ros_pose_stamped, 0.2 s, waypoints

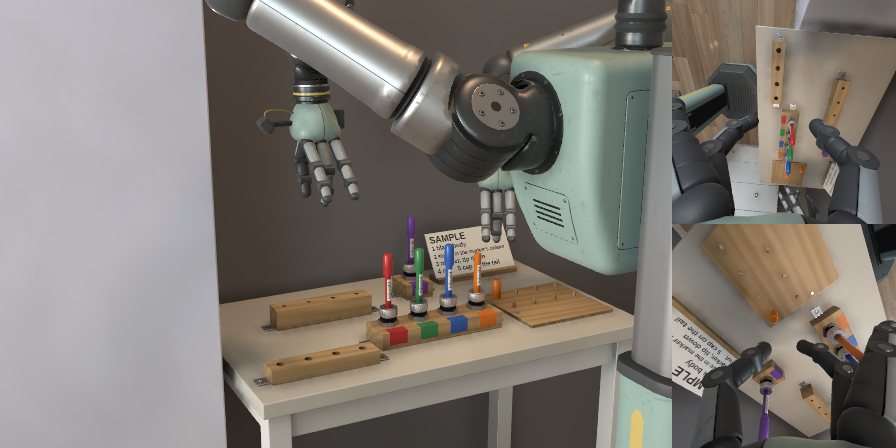R 554 -126 149, -8 3 -100, -85 52 9, 29, tips 0 -24 145, 23 100 132, 0 22 146, -23 100 132. L 449 300 300, -5 1 -100, 100 0 -5, 59, tips 0 39 144, 23 -103 129, 0 -38 147, -23 -102 129. Base. Camera -890 857 647, 88 -39 -27, -41 -91 -2
right_pose: {position: {x: 0.5543, y: -0.1262, z: 0.1489}, orientation: {x: 0.491, y: -0.870, z: -0.034, w: 0.026}}
right_gripper: {position: 0.0286}
right_thumb: {thumb_x: 0.0000, thumb_y: -0.0239, thumb_z: 0.1447}
right_index: {index_x: 0.0230, index_y: 0.0995, index_z: 0.1319}
right_middle: {middle_x: 0.0000, middle_y: 0.0224, middle_z: 0.1462}
right_ring: {ring_x: -0.0230, ring_y: 0.1000, ring_z: 0.1316}
left_pose: {position: {x: 0.4489, y: 0.2995, z: 0.2997}, orientation: {x: -0.706, y: -0.708, z: 0.013, w: 0.019}}
left_gripper: {position: 0.0589}
left_thumb: {thumb_x: 0.0000, thumb_y: 0.0391, thumb_z: 0.1445}
left_index: {index_x: 0.0230, index_y: -0.1027, index_z: 0.1288}
left_middle: {middle_x: 0.0000, middle_y: -0.0375, middle_z: 0.1466}
left_ring: {ring_x: -0.0230, ring_y: -0.1025, ring_z: 0.1292}
base: {forward: 0.0000, left: 0.0000, turn_left: 0.000}

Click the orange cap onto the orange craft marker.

right_pose: {position: {x: 0.5598, y: -0.1354, z: 0.1095}, orientation: {x: 0.494, y: -0.868, z: -0.033, w: 0.024}}
right_gripper: {position: 0.0287}
right_thumb: {thumb_x: 0.0000, thumb_y: -0.0242, thumb_z: 0.1442}
right_index: {index_x: 0.0230, index_y: 0.1029, index_z: 0.1286}
right_middle: {middle_x: 0.0000, middle_y: 0.0223, middle_z: 0.1462}
right_ring: {ring_x: -0.0230, ring_y: 0.1031, ring_z: 0.1289}
left_pose: {position: {x: 0.4491, y: 0.2995, z: 0.2995}, orientation: {x: -0.706, y: -0.708, z: 0.013, w: 0.019}}
left_gripper: {position: 0.0597}
left_thumb: {thumb_x: 0.0000, thumb_y: 0.0395, thumb_z: 0.1445}
left_index: {index_x: 0.0230, index_y: -0.1027, index_z: 0.1287}
left_middle: {middle_x: 0.0000, middle_y: -0.0384, middle_z: 0.1466}
left_ring: {ring_x: -0.0230, ring_y: -0.1015, ring_z: 0.1297}
base: {forward: -0.0001, left: 0.0000, turn_left: 0.000}
